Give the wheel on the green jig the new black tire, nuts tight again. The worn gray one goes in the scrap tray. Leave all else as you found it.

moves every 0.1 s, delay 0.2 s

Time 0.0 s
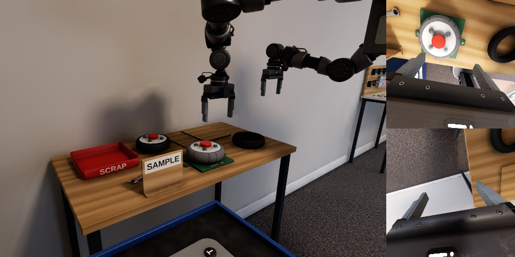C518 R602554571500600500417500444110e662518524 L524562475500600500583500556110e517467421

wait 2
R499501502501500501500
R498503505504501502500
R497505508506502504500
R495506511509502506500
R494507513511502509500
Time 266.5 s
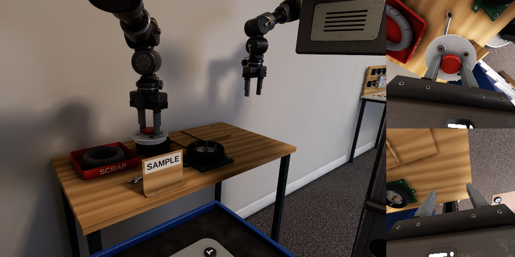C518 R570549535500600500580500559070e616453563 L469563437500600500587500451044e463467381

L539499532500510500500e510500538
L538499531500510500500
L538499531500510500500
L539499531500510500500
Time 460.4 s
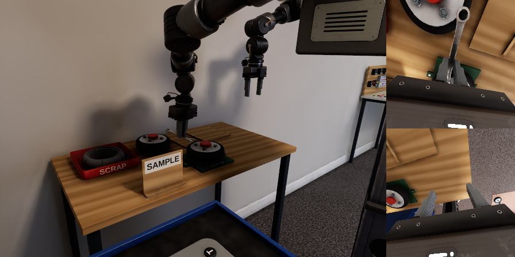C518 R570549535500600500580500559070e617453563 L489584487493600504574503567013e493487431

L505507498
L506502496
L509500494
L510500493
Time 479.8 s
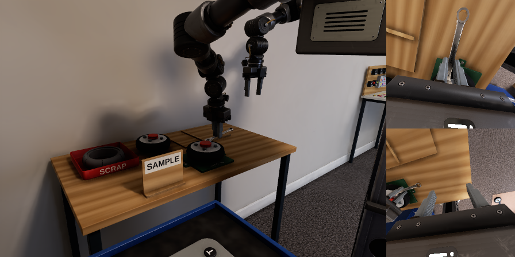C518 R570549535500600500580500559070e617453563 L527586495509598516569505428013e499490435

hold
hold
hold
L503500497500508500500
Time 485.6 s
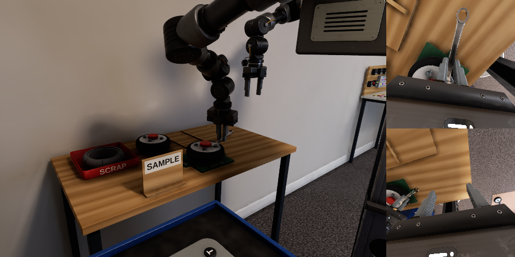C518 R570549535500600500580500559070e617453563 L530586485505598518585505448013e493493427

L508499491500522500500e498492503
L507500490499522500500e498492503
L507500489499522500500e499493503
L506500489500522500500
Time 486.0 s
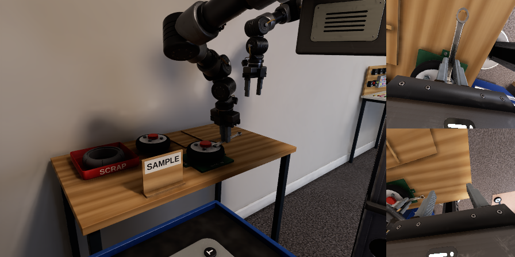C518 R570550535500600500580500559070e617453563 L534586482511598516565505424013e492491428

L505499488500522500500
L505499488500522500500
L504500488500522501500
L503500488500522501500
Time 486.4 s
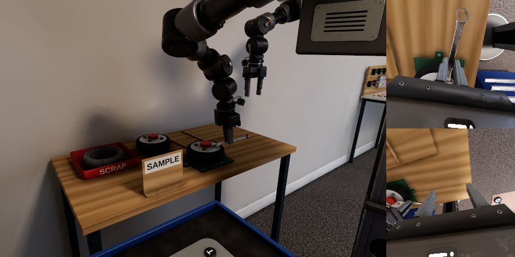C518 R570549535500600500580500559070e617453563 L537586478515598512541505409013e491489429

L502500487499522500500
L501499487499522500500
L500499487500522500500
L499500486500523501500
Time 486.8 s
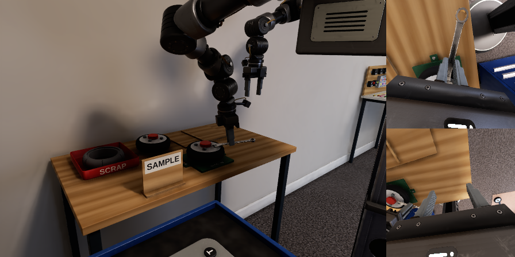C518 R570549535500600500580500559070e617453563 L538586474517598508517506402013e491487429

L498500486500523501500e500489505
L497500486499523501500
L496499487499523501500
L495499487500522501500
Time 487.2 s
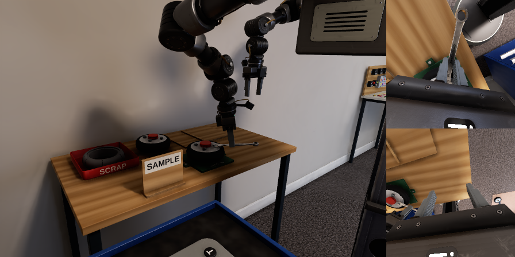C518 R570550535500600500580500559070e617453563 L539586470519598503488506401013e490484430

L494499487500523501500
L493499487500523501500
L493499488499523501500
L492500488500523501500e500496502
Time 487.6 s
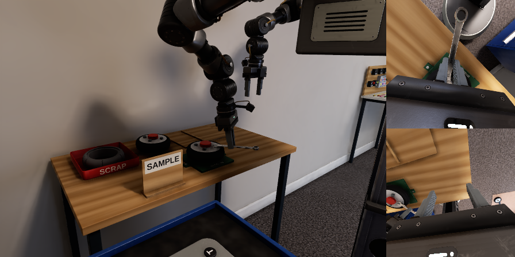C518 R570550535500600500580500559070e617453563 L537586465519598498457506410013e490481431

L491500489500523501500e499498500
L490500489500523501500e499498500
L489499490499523501500e500497501
L488500491500523501500e499502498
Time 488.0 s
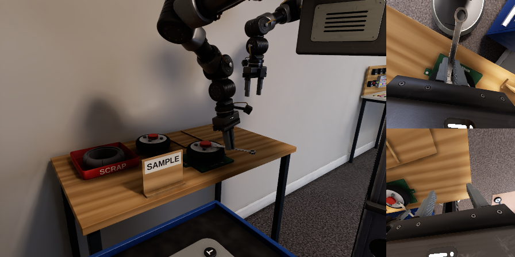C518 R571550535500600500580500559070e617453563 L535586461517598493434506425013e490480431

L488500491500524501500
L487500492500524501500
L486500493500524501500
L486500494500523501500e500501500
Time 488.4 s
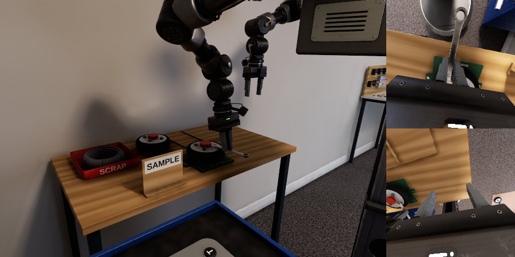C518 R571549535500600500580500559070e617453563 L532586458515598488416506447013e489480431

L485500495500524501500
L485500496500523501500
L484500497500524501500e502499503
L484500498500524502500e501501501
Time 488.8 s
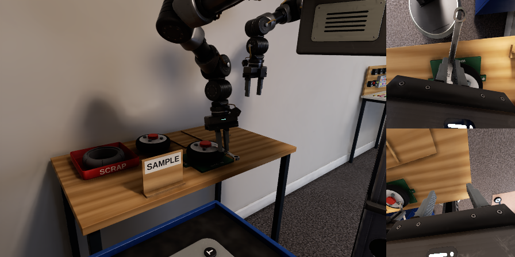C518 R571550535500600500580500559070e617453563 L528586456511598485404506472014e489480431

L483500499500524502500
L484500500500523501500e502497503
L488500500500516501500e501498501
L492500501
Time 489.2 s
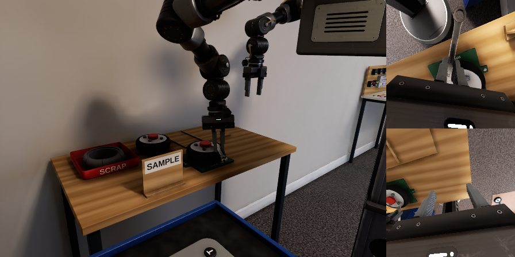C518 R571549535500600500580500559070e617453563 L524586455506598482400506501014e490479431

hold
hold
L499500501501496501500
L502500500500490501500
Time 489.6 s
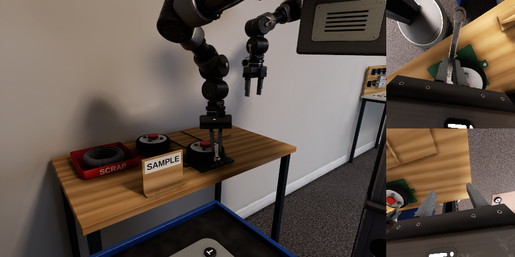C518 R571549535500600500580500559070e617453563 L522586455504598482401506512014e490479431

L505500495500488501500
L507498490500491501500
L506490489500494500500
L505482492500493500500
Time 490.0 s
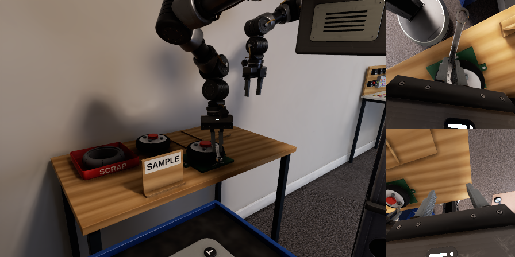C518 R570550535500600500580500559070e617453563 L523586454505598482400505501013e489480430

L505484498500482500500
L506492502500470500500
L507498506500462500500
L508499507500459500500
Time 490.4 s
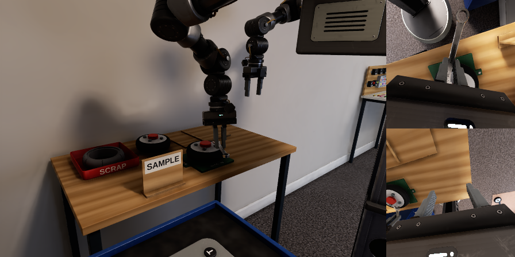C518 R570549535500600500580500559070e617453563 L525582451507598483401505490013e486478427

L508499507500459500500
L507500506500459499500
L507501507500460499500
L506502506500463500500e496511488
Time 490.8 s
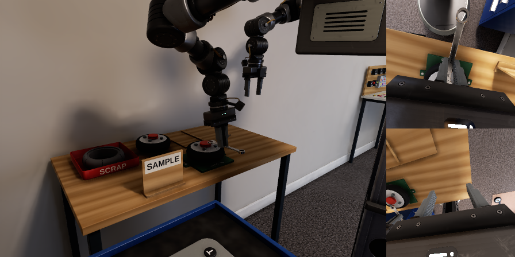C518 R570549535500600500580500559070e617453563 L528581454515598490423505436013e483483422

L504506505500474500500
L502509503500485500500
L501508501500493500500
hold
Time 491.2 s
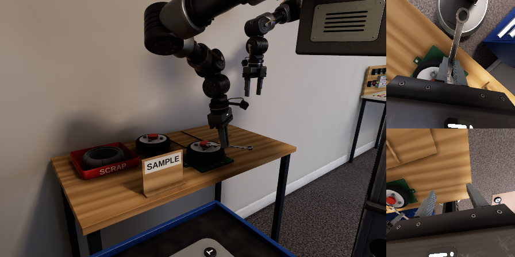C518 R570549535500600500580500559070e617453563 L530583456518598497458505410013e482488417

hold
L501500500
hold
L501502500500501500500
L501506499
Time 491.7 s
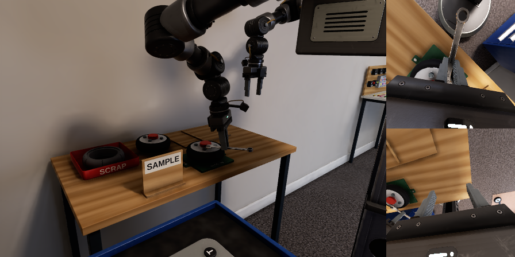C518 R570549535500600500580500559070e617453563 L530584457518598498461505408013e482490417

L499507500500501500500
L494505501
L490501502
L489499501
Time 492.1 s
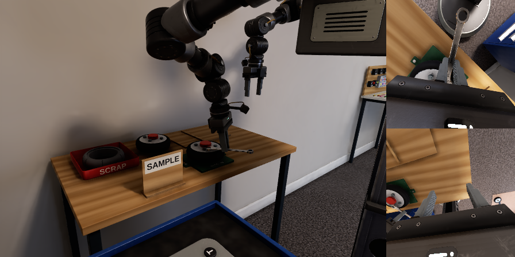C518 R570549535500600500580500559070e617453563 L531586457518598497461505408013e483491417

L492499501
hold
L499500500
hold
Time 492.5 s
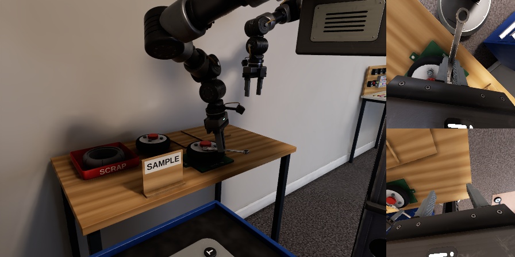C518 R570549535500600500580500559070e617453563 L527586457518598497460505408013e482490416

hold
L498500496500508500500
L496500492500516500500
L494500490500520500500
L494500490500521501500
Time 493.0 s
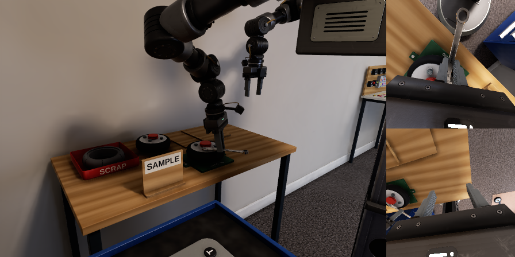C518 R570549535500600500580500559070e617453563 L527586457518598497458505410013e482490416

L493499491500521501500
L492499491500521500500
L492499492500520500500
L491500493500520501500
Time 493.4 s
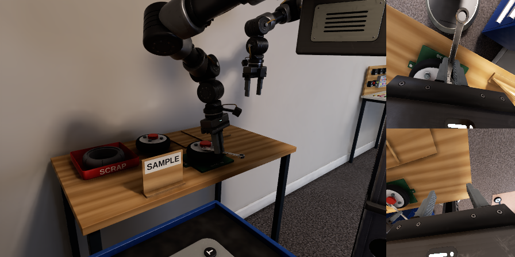C518 R570549535500600500580500559070e617453563 L525587454517598493437505422013e481487417

L490500493500521501500
L490499494500521501500e500489506
L489499494500521500500e500489506
L489499495500521500500
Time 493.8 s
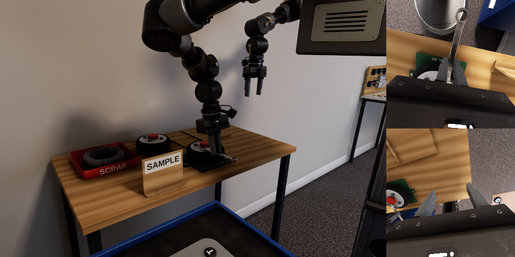C518 R570549535500600500580500559070e617453563 L521587450514598488417505445013e481485418

L488499496500521501500
L488500497501521501500
L488500497501521501500
L487499498501522501500
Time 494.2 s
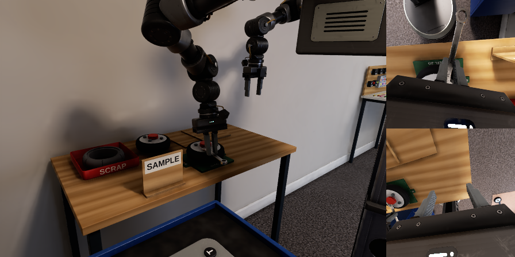C518 R570549535500600500580500559070e617453563 L517586448511598484405505470013e481481420

L487499499500522501500
L488499500500520500500
L492499500500513500500e500499501
hold
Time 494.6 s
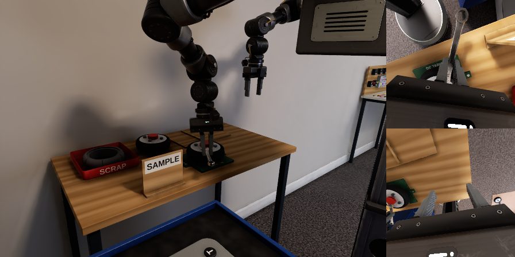C518 R570549535500600500580500559070e617453563 L514587447507598483400505494013e482479422

L498500501501502501500
hold
hold
hold
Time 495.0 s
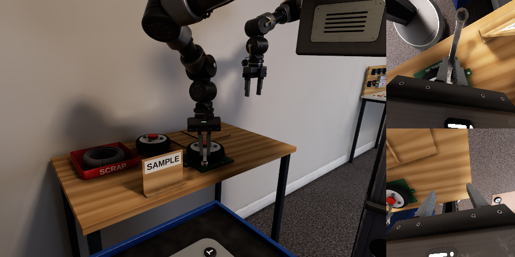C518 R570549535500600500580500559070e617453563 L511586447504598482400506507013e482479422

L502499501500495500500
L504499499500491500500
L506499494500491500500
L507498488
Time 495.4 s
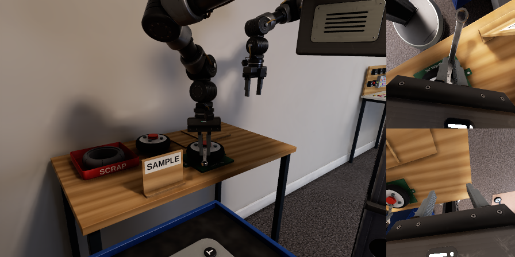C518 R570549535500600500580500559070e617453563 L512586447504598482400505507013e482479422

L506490488500495500500
L507483495500492500500
L511484505500482500500
L517492512500472500500
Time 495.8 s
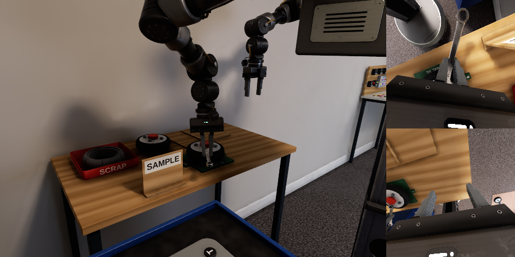C518 R570549535500600500580500559070e617453563 L514585444506598482400505498013e480479419

L521498515500465500500
L521499516500463500500
L521500514500462500500
L519500514500462500500
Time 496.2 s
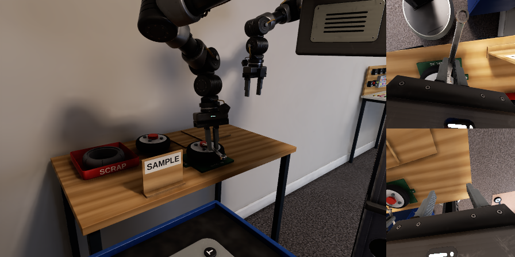C518 R570549535500600500580500559070e617453563 L519581447511598485406505466013e479480418

L518501512500465500500e503511498
L516501511500469500500
L512505508500478500500
L506509505500487500500
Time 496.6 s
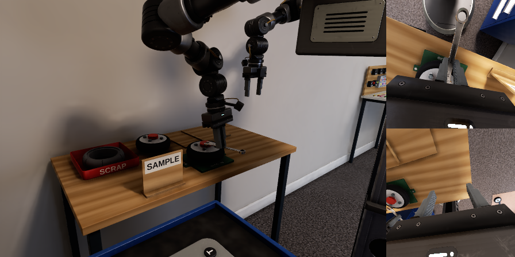C518 R570549535500600500580500559070e617453563 L527581453516598492434505425013e481485417

L502508502
hold
hold
L500500499
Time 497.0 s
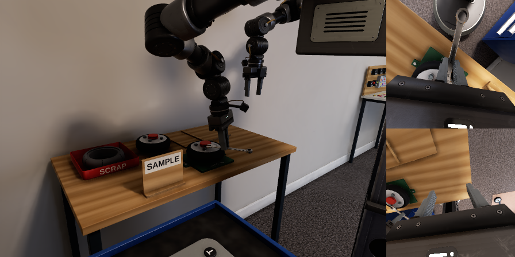C518 R570549535500600500580500559070e617453563 L530584455518598495451505413013e482489417

hold
L500502500
L500506500500501500500
L497508500
L494505500
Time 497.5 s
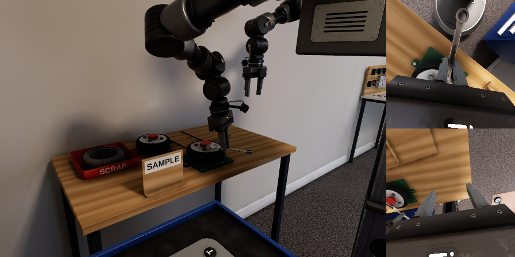C518 R570549535500600500580500559070e617453563 L530584455518598496451505413013e482489417

L490501501
L489500503
L492500502
L496500501
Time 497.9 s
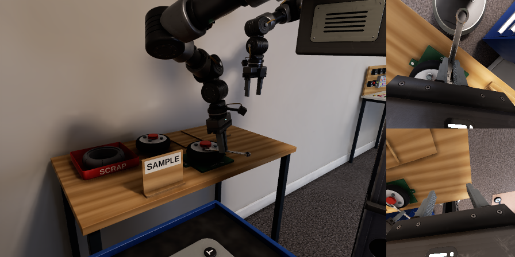C518 R570549535500600500580500559070e617453563 L528586455518598495450505413013e482490416

L499499500
hold
hold
L497500497500508500500
L495500493500515500500
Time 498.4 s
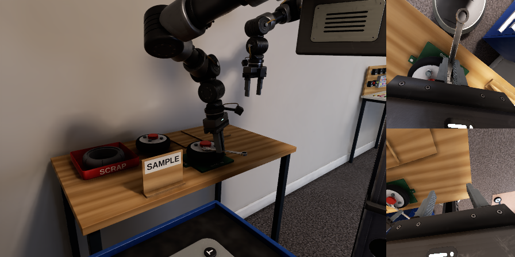C518 R570549535500600500580500559070e617453563 L526586456518598495450505413013e482489416

L493500491500519500500
L493499492500520500500
L492499491500521500500
L491500491500521500500
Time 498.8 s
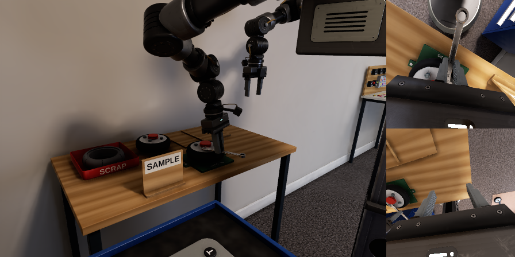C518 R570549535500600500580500559070e617453563 L525586454517598494441505420013e481488416

L490500492500521501500
L489500492500522501500
L489499493500522501500
L488499494500521501500
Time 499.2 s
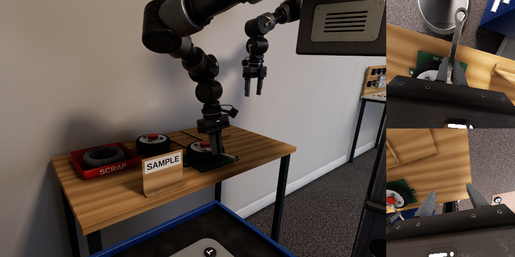C518 R570549535500600500580500559070e617453563 L522587451515598489421506440013e481486417

L488499495500521501500e501489507
L487499495500521501500e501489507
L487500496500522501500e501489507
L486500497501522501500
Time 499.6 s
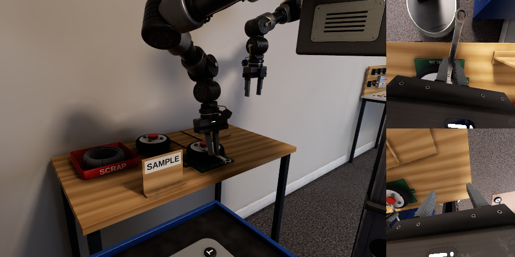C518 R570549535500600500580500559070e617453563 L519586449512598485408506462013e481483419

L486500498501522501500
L486499498500522501500
L486499499500522501500
L486499500501521501500
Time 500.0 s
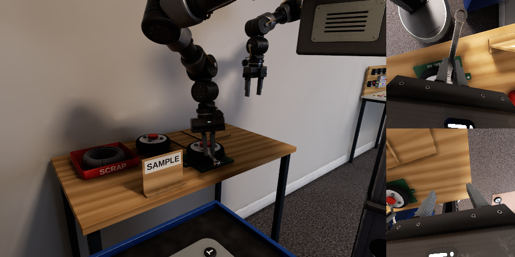C518 R571549535500600500580500559070e617453563 L515587447508598483401506487013e481480421

L489500501501515501500e501499502
hold
hold
hold
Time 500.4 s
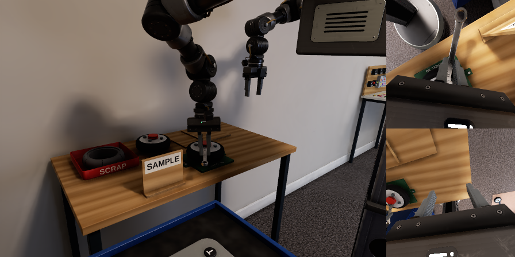C518 R571549535500600500580500559070e617453563 L511586447504598482401506510013e482478422

hold
L500500501500497501500
L503499500500491501500
L506500495500490501500
L507498490501492500500
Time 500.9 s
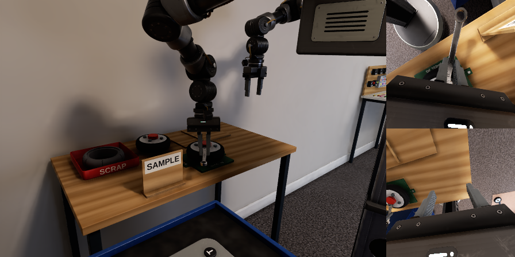C518 R571549535500600500580500559070e617453563 L511586447504598482401506510013e482479422

L506491489500495500500
L506483493500494500500
L510484502500485500500
L516491509500474500500
